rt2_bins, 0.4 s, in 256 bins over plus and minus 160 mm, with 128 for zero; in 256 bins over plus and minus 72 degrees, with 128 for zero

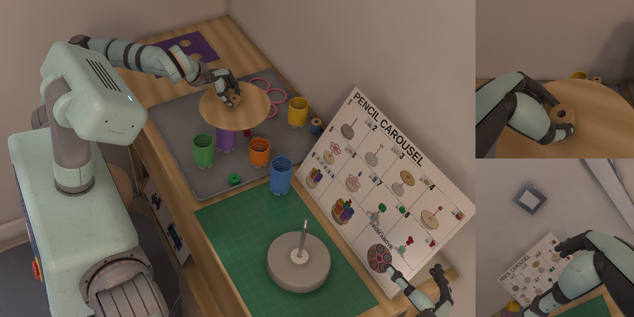R 495 -402 368, 24 97 -7, 90 -25 -37, 81, tips 13 -10 103, 18 89 104, 3 90 105. L 503 265 193, 32 -44 -84, -81 -59 0, 15, tips 14 -19 104, 14 -57 105, 5 -38 53. Base. Camera 49 -641 1116, 30 58 -75, 89 -45 1

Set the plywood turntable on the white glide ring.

0 128 128 128 128 128 128 0 128 128 128 128 128 128 128 128 128 125 55 140 128 128 102 253 128 128 128 128 128 128 128 128 128 128 128 128
